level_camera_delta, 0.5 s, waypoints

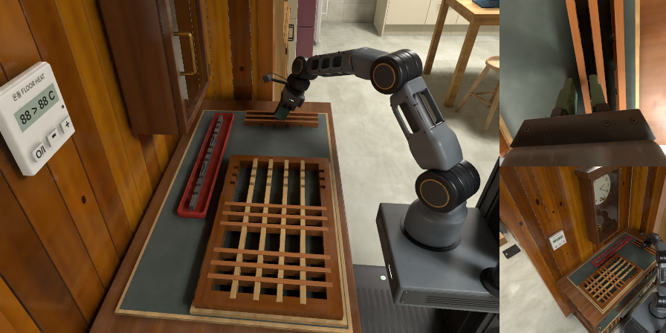R 90 646 1158, -42 91 5, 11 0 99, 24. Camera 1488, -2 61 80, 100 3 0

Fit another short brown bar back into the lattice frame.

R500521500500501499500
